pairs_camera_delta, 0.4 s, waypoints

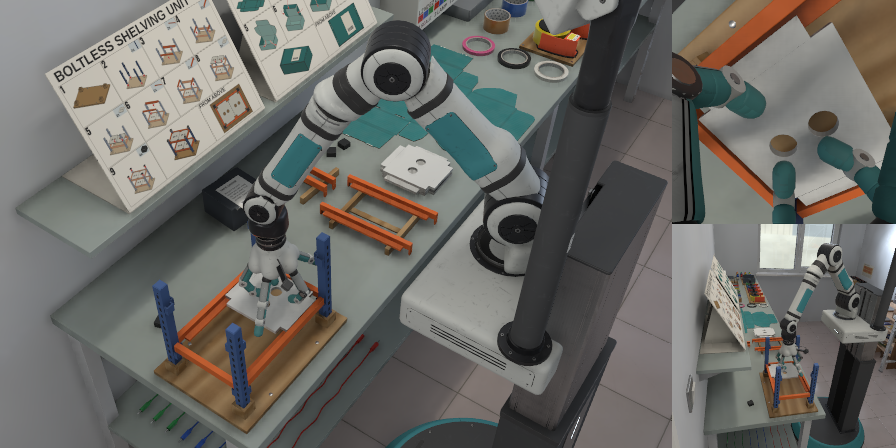R -117 147 1701, 6 76 65, -82 -33 47, 51, tips 0 -33 134, 113 -37 129, 19 27 134, -20 28 134, -113 -36 129. Base. Camera 1417, 1 -72 -70

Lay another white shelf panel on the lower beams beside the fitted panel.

position x=+22 y=-133 z=-34 rotation rx=-0.6 ry=+4.5 rz=+1.6 grip=-1 thumb thumb_x=+0 thumb_y=+0 thumb_z=+0 index index_x=+0 index_y=+0 index_z=+0 middle middle_x=+0 middle_y=+0 middle_z=+0 ring ring_x=+1 ring_y=-1 ring_z=+1 little little_x=+0 little_y=+0 little_z=+0 | base forward=+0 left=+0 turn_left=+0.0
